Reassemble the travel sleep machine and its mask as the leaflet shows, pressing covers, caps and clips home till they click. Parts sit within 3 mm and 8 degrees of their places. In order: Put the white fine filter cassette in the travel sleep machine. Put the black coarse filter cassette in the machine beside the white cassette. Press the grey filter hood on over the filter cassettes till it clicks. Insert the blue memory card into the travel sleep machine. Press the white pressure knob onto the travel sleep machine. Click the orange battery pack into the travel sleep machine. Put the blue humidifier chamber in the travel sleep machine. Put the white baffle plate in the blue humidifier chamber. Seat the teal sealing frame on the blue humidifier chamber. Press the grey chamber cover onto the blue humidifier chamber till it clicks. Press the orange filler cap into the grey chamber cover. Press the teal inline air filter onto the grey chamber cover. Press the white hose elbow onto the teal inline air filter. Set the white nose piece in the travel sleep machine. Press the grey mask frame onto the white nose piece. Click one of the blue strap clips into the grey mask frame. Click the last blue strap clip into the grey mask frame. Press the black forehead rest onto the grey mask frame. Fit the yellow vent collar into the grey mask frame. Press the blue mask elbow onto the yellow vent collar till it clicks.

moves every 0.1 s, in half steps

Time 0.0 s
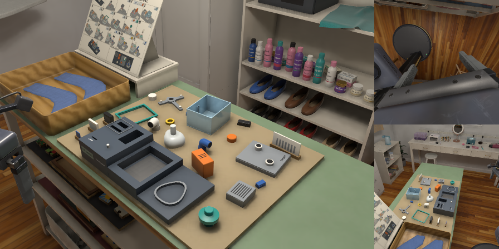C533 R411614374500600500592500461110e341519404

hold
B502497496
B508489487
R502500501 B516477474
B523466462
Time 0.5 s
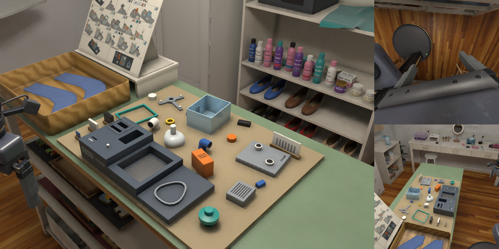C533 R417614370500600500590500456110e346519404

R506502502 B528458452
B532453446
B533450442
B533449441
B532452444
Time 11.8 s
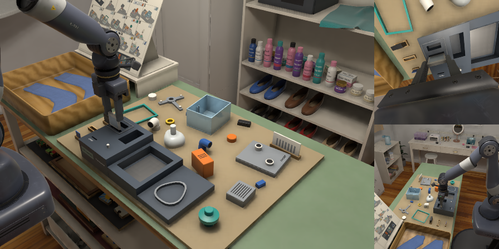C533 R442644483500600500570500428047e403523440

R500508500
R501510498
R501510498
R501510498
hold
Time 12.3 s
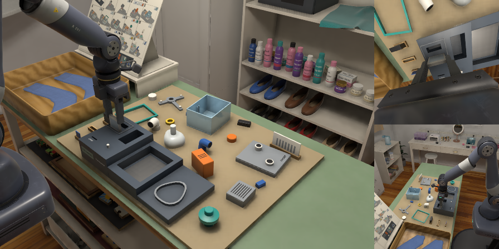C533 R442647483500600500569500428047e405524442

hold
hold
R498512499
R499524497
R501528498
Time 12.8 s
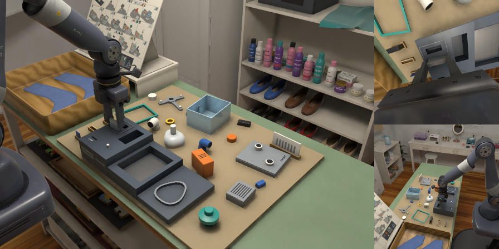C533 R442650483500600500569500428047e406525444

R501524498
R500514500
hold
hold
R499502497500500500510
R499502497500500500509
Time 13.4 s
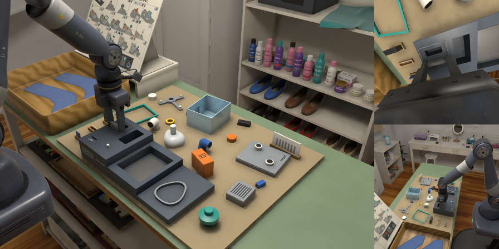C533 R442653483500600500569500428051e408527446

hold
hold
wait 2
R501490498
R500480500
R497472508
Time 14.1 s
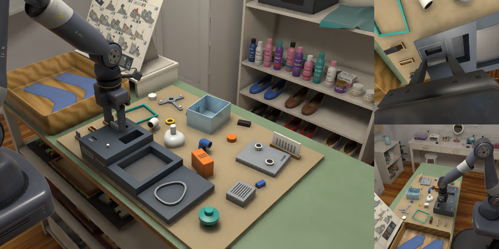C533 R442651483500600500569500428056e407526445

R492468518
R484476541
R474490565500500500496
R467504584
R465514592
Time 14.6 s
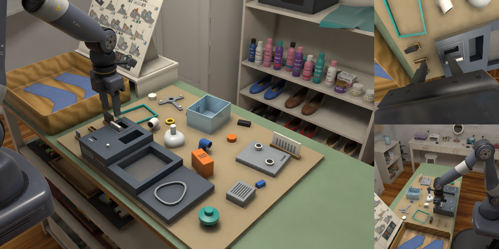C533 R438647494500600499569499428052e404527450

R467534586
R469548574502500501500
R479542550
R489526526
R497512508
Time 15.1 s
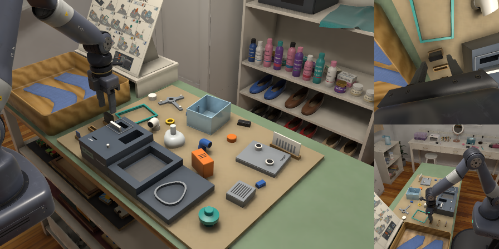C533 R431657514500600499569499428052e404535464

hold
R501498498
hold
hold
R499504497
R499510497502502501500
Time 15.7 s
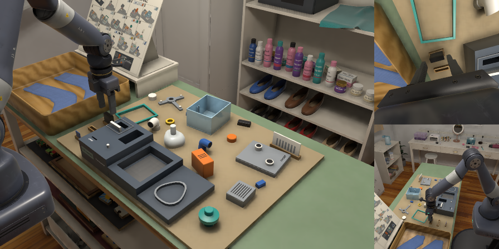C533 R430658515500600500569500428052e405536464

R501520498
R501526496
R501522496
R499514497
R499506497
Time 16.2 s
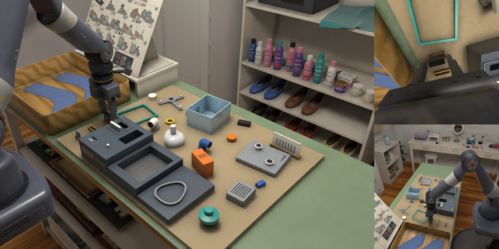C533 R430663514500600500569501427052e406538467

hold
hold
R501498498500500500495
hold
R501498498500500500495
hold
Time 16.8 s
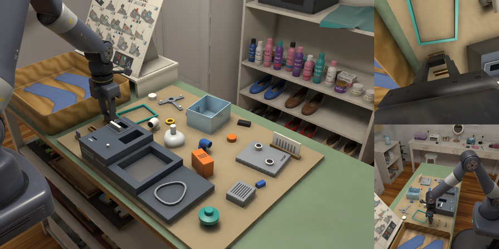C533 R430663514500600500569500427042e406538467

R501500498501500498495
hold
R499500497500500500495
hold
R501500498500500500495
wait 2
R499494497
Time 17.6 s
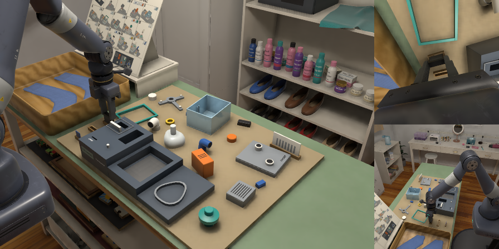C533 R430663514500600500569500428039e406538467

R499490497
R501484498
R501480498
R500478500
R499474497
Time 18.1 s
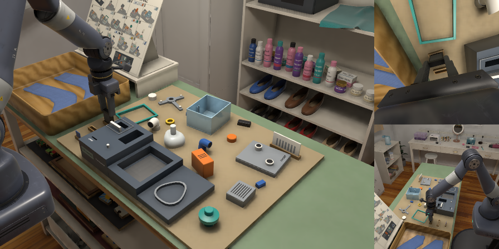C533 R430659514500600500569500427039e405536465

R501452498
R502430494
R511426479
R524434461
R537458441
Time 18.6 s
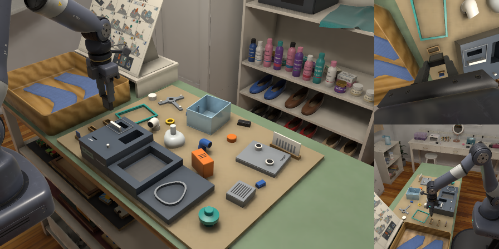C533 R432645512500600501569500427039e402529454

R544482426
R548494419500498500500
R548500421
R540506438
R528510455
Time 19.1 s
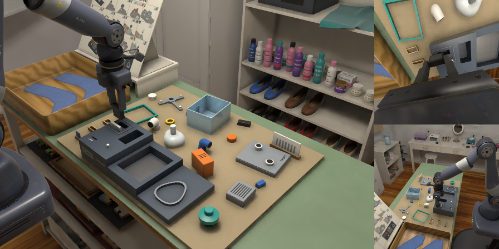C533 R445641491500600501570501428039e405525443

R515512473
R506512489
hold
hold
hold
hold
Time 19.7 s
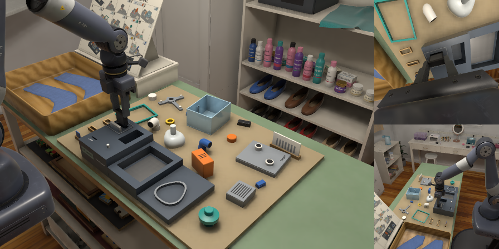C533 R447644487500600500570500428039e406525443

hold
R500502500
R498504499
R499508497
R501510498
R501512498
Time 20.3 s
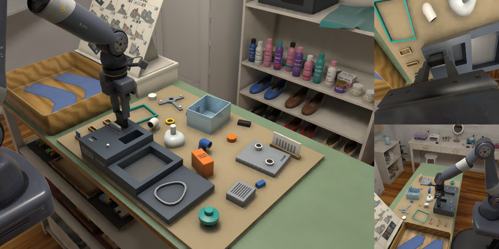C533 R447645487500600500570500428039e407526444

R499510497
R499506497
hold
hold
hold
R500510500
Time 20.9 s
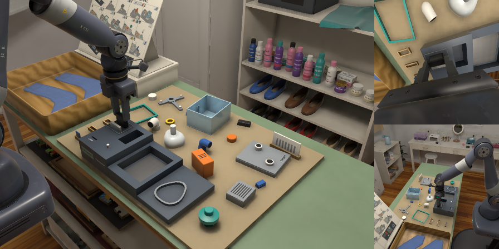C533 R447647487500600501569500428039e408526445

R501522498
R501528498
R499526497
R498516499
hold
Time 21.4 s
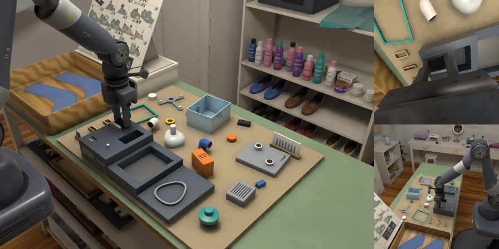C533 R447653487500600501570500428039e410528448

hold
R499502497501500498510
R499502497501500498509
R500502500
hold
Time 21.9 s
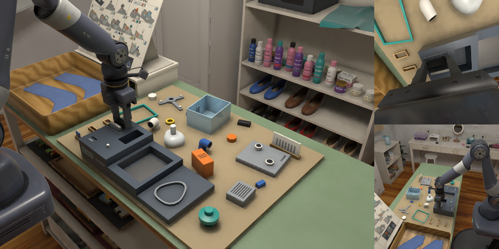C533 R447653487501600501570500428048e410529448

hold
hold
R501490498
R501478496
R507462492
R518452485500498500500
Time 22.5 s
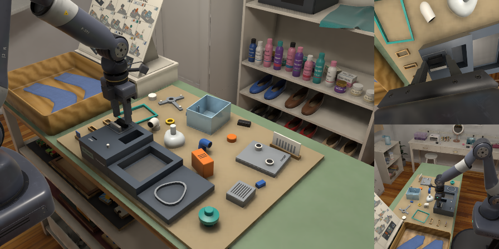C533 R448647486501600501570500428048e409527445

R542460468
R568478449500498500516
R585492436499496502500
R593498430
R596500427498496499500
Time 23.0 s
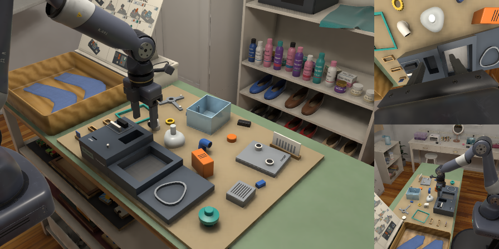C533 R469643471500600501572501430064e415527438

R594500428499496497500
R596500429499496497500
R596500429
R596498429498496499500
R596500429
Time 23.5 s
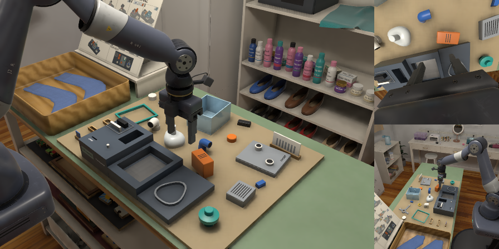C533 R492643453500600500574500433064e429533431

R596502429501496498500
R594510428501496498500
R594530428498496499500
R593554430
R587570436499498497500
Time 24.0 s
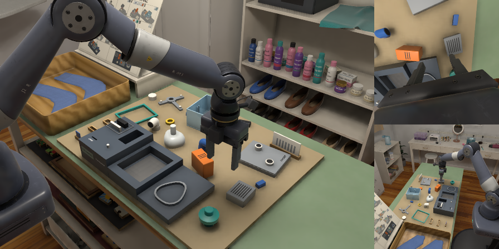C533 R521652432500600500576500435064e447547423

R576574443501496498500
R551554462
R526530479
R509510492499500497500
hold
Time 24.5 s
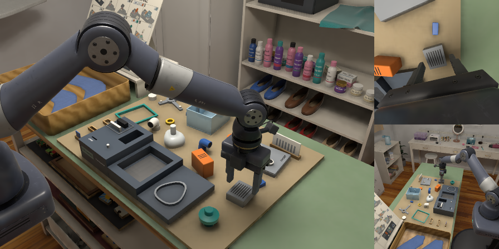C533 R531662424500600500577500437064e457561419

hold
hold
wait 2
R497498501
R495498503
hold
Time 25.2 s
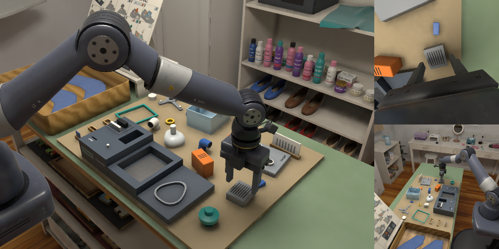C533 R530662425500600500577500437064e457560420

hold
hold
R500504500500502500500
R499514502
R497526501
R498532499
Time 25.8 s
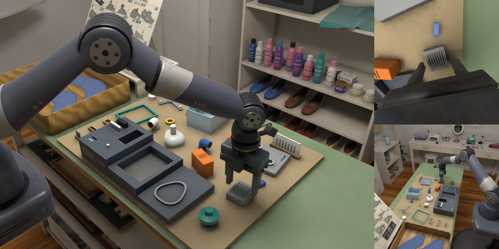C533 R530666425500600500577500436064e458562420

R498528499
R498518499
R498506499
hold
hold
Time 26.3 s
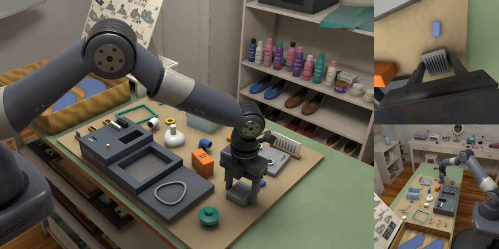C533 R530670425500600500577500436064e459564420

R498498499500500500460
R498498499500500500460
R500498500500500500460
R500498500500500500460
R498500499500500500490
R496500499500500500490
R498500499500500500490
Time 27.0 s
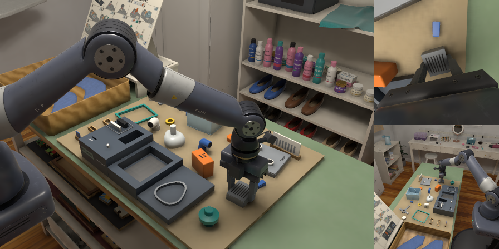C533 R530670425500600500577500436051e459565420

hold
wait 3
R496490501
R492478504500498500500
R476452515500490500500
R456428530500478500500
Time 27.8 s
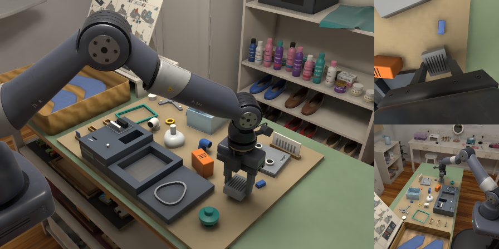C533 R527663427500600500580500440051e457560420

R429412548500466500500
R409412562500458500500
R402430566500454500500
R399450567499452502500
R399474567499452502500
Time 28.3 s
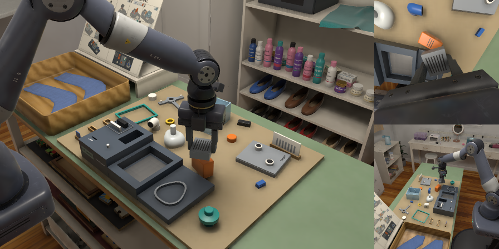C533 R505646442501600499596499473051e437538427

R399490569501450503500
R400498570501450503500
R401500568500452500500
R401500568500452500500
R402500566502452501500
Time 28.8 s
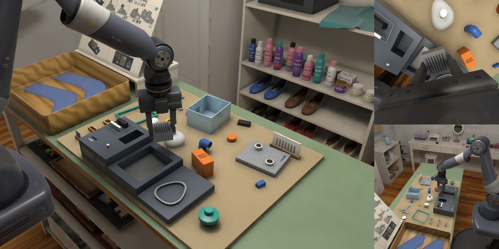C533 R478645462501600499598499519051e422529434

R402500566501452503500
R399498567499452502500
R401498568500454500500
R407500564502456501500
R426502551502464501500
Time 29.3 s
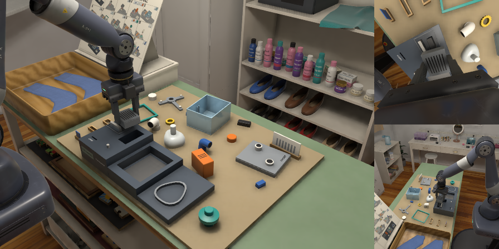C533 R450645482501600500578500562051e408525441

R445506537501472503500
R470508520501484503500
R489510507
R500506500500500500500
hold
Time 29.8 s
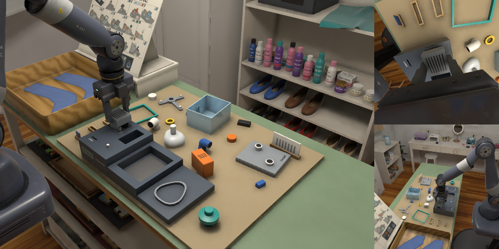C533 R444647486500600500572500570051e406525444

R501500498
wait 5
R501500496
hold
hold
hold
R501500498
R503504499
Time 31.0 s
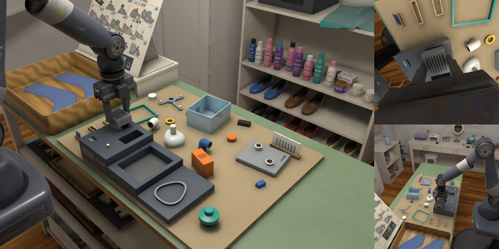C533 R445647485500600500572500570051e406525444

R503508499502500501500
R501510498
R499514497
R498518499
R500518500
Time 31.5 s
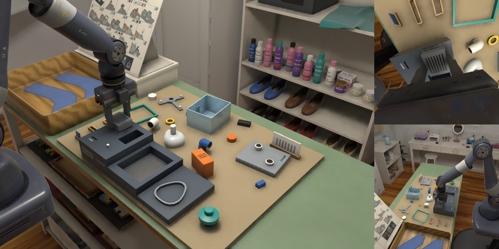C533 R445651485500600501572500570051e408527445

R501514498
R501506498
hold
hold
R500512500
R500520500
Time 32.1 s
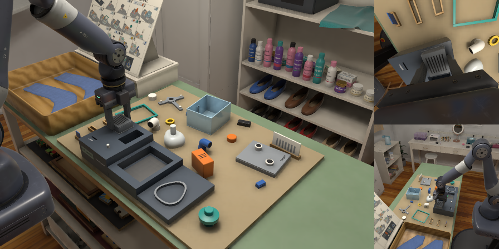C533 R445652485500600500572500570051e409527447

R501526498
R500532500
R500534500
hold
hold
R500520500
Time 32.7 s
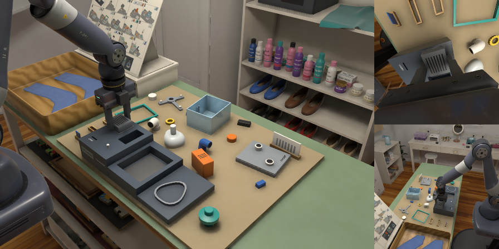C533 R445652485500600500572500570051e409528447

R500508500
R500500500
R500496500
hold
hold
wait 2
